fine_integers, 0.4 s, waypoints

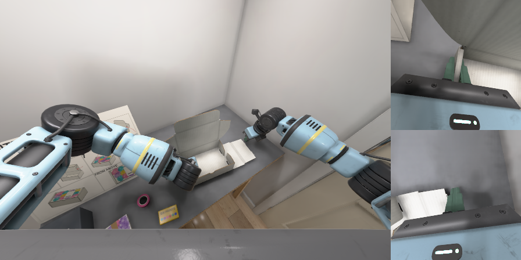R 601 -274 29, 28 12 -95, 37 -93 -1, 0. L 461 68 28, 61 21 -77, 37 -93 5, 9. Base. Head 0 47. Camera 166 0 567, 68 0 -73, 0 -100 0
60058,-27374,2876,-29842,-5669,-4621,0,46123,6828,2831,-28162,-5725,-10371,885,0,0,0,-6,8213

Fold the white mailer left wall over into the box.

60119,-27371,2688,-29821,-5672,-4744,15,46110,6803,2855,-28166,-5746,-10395,0,6,0,1,-9,8214
